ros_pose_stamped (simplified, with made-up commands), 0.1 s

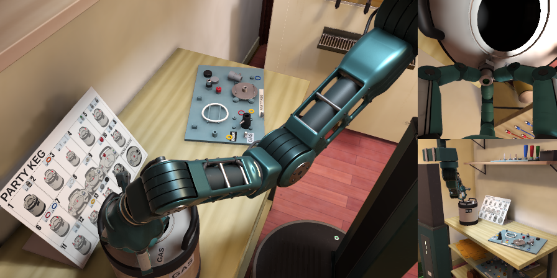R 505 387 1052, 0 0 -100, -100 -3 0, 16, tips 0 -19 136, 16 10 137, -9 5 137. Base. Camera 320 665 1705, 14 -67 -73, -98 -20 0
pose: {position: {x: 0.5046, y: 0.3867, z: 1.0521}, orientation: {x: 0.718, y: -0.696, z: -0.001, w: 0.002}}
gripper: {position: 0.0158}
thumb: {thumb_x: 0.0000, thumb_y: -0.0195, thumb_z: 0.1364}
index: {index_x: 0.0165, index_y: 0.0095, index_z: 0.1370}
middle: {middle_x: -0.0088, middle_y: 0.0051, middle_z: 0.1368}
base: {forward: 0.0000, left: 0.0000, turn_left: 0.000}

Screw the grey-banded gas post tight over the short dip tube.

pose: {position: {x: 0.5038, y: 0.3869, z: 1.0527}, orientation: {x: 0.671, y: -0.742, z: 0.000, w: 0.002}}
gripper: {position: 0.0000}
thumb: {thumb_x: 0.0000, thumb_y: -0.0145, thumb_z: 0.1344}
index: {index_x: 0.0105, index_y: 0.0065, index_z: 0.1330}
middle: {middle_x: -0.0047, middle_y: 0.0030, middle_z: 0.1328}
base: {forward: -0.0001, left: 0.0000, turn_left: 0.000}
